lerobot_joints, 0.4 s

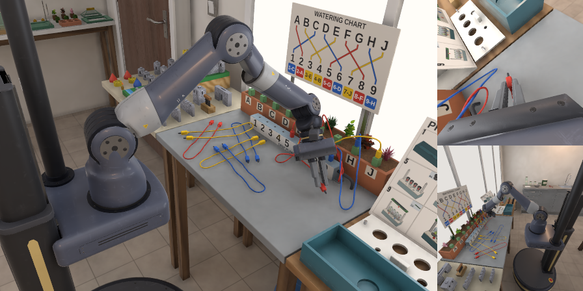R joints 11 61 65 -42 63 -55, 575 -236 874, -15 -58 -80, -92 37 -10, 12. Torso joints 518. Base. Camera -159 -787 1532, 48 70 -53, 83 -55 1
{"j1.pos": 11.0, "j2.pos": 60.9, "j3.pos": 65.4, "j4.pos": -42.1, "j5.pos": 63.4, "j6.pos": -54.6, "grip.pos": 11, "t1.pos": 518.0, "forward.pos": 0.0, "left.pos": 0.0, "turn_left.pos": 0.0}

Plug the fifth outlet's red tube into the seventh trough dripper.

{"j1.pos": 15.2, "j2.pos": 50.4, "j3.pos": 64.2, "j4.pos": -21.7, "j5.pos": 61.1, "j6.pos": -56.1, "grip.pos": 0, "t1.pos": 518.0, "forward.pos": 0.0, "left.pos": 0.0, "turn_left.pos": 0.0}
